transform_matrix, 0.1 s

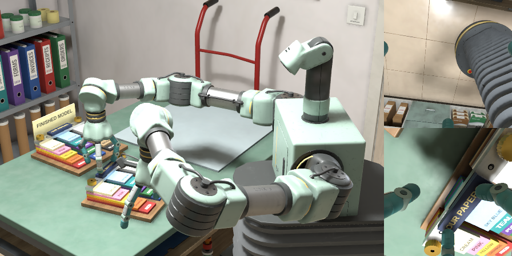R 619 -323 934, 0 0 -100, -91 42 0, 74, tips 0 -45 147, 39 22 146, -39 22 146. L 428 150 1049, 0 0 -100, 0 -100 0, 142, tips 0 82 147, 71 -41 147, -71 -41 147. Base. Camera 369 1353 1840, -2 -90 -43, -100 3 -1
right matrix: -0.421 -0.907 -0.003 0.619 -0.907 0.421 0.002 -0.323 -0.001 0.004 -1.000 0.934; gripper: 0.074; thumb: 0.000 -0.045 0.147; index: 0.039 0.022 0.146; middle: -0.039 0.022 0.146
left matrix: 1.000 0.001 -0.002 0.428 0.001 -1.000 0.001 0.150 -0.002 -0.001 -1.000 1.049; gripper: 0.142; thumb: 0.000 0.082 0.147; index: 0.071 -0.041 0.147; middle: -0.071 -0.041 0.147
base: 0.000 0.000 0.000

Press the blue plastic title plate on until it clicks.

right matrix: -0.421 -0.907 -0.003 0.619 -0.907 0.421 0.002 -0.323 -0.001 0.003 -1.000 0.929; thumb: 0.000 -0.045 0.146; index: 0.039 0.023 0.146; middle: -0.039 0.023 0.146
left matrix: 1.000 0.001 -0.002 0.428 0.001 -1.000 0.000 0.150 -0.002 0.000 -1.000 1.049
